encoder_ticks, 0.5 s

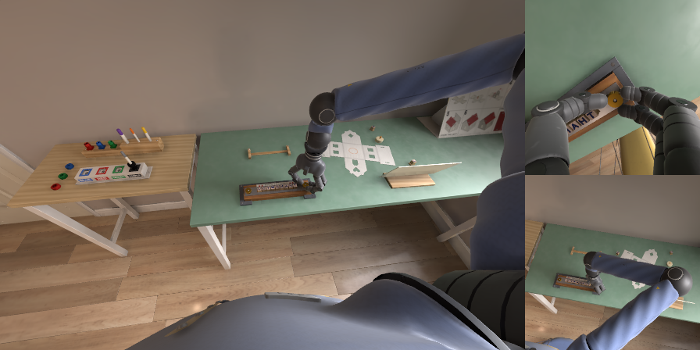R joints 103 47 -122 126 -67 -6 -65, 579 -257 830, 0 0 -100, -64 -77 0, 16, tips 0 -19 159, 15 21 161, -15 19 160. Torso joints 689. Base. Camera 131 -17 1499, 62 -8 -78, -14 -99 0
3215,2588,659,3486,1288,1977,1312,16,0,-19,159,15,21,161,-15,19,160,689,0,0,2048

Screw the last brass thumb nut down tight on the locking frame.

3196,2598,688,3484,1266,1976,1917,0,0,-6,150,15,8,154,-15,7,155,688,0,0,2048
